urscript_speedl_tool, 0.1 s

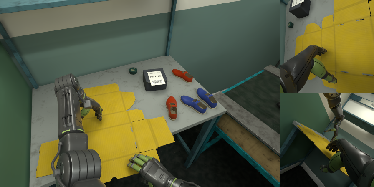R -8 656 230, -53 76 38, -60 -65 47, 66, tips 15 6 124, 21 87 125, 4 87 125, -12 88 122, -27 87 110. L -223 603 424, -26 92 -29, -64 -39 -66, 96, tips 15 12 123, 21 -106 124, 4 -106 125, -13 -107 122, -28 -104 102. Base. Camera 657, 0 71 71, 100 -1 0

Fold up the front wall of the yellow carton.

speedl(in_tool([-0.012, 0.009, 0.010, 0.01, -0.05, 0.08]), a=5) # right
rq_move(80) # right
set_thumb([0.000, 0.000, 0.000]) # right
set_index([0.000, 0.000, 0.000]) # right
set_middle([0.000, 0.000, 0.000]) # right
set_ring([0.000, 0.000, 0.000]) # right
set_little([0.000, 0.000, 0.000]) # right
speedl(in_tool([-0.001, -0.007, 0.010, 0.00, 0.00, 0.00]), a=5) # left
rq_move(0) # left
set_thumb([0.000, 0.000, 0.000]) # left
set_index([0.000, 0.000, 0.000]) # left
set_middle([0.000, 0.000, 0.000]) # left
set_ring([0.000, 0.000, 0.000]) # left
set_little([0.000, 0.000, 0.000]) # left
set_base([0.000, 0.000, 0.00])
